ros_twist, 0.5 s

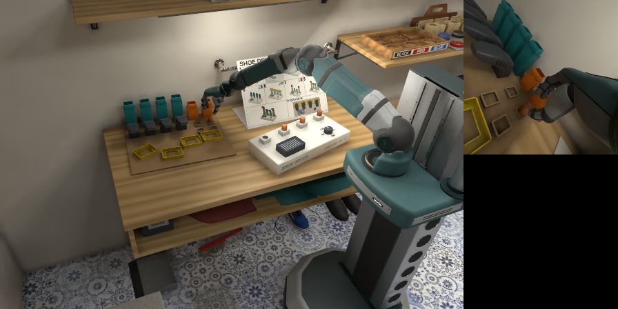R 404 -684 883, 7 -16 -99, 42 -89 17, 34, tips 15 22 124, 24 72 125, 6 71 125. Base. Camera 848 669 1751, -29 -73 -62, -93 37 1

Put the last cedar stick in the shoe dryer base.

twist: {linear: {x: -0.001, y: 0.003, z: -0.058}, angular: {x: 0.00, y: 0.00, z: 0.00}}
gripper: {position: 0.034}
thumb: {thumb_x: 0.000, thumb_y: 0.000, thumb_z: 0.000}
index: {index_x: 0.000, index_y: 0.000, index_z: 0.000}
middle: {middle_x: 0.000, middle_y: 0.000, middle_z: 0.000}
cmd_vel: {linear: {x: 0.000, y: 0.000}, angular: {z: 0.000}}
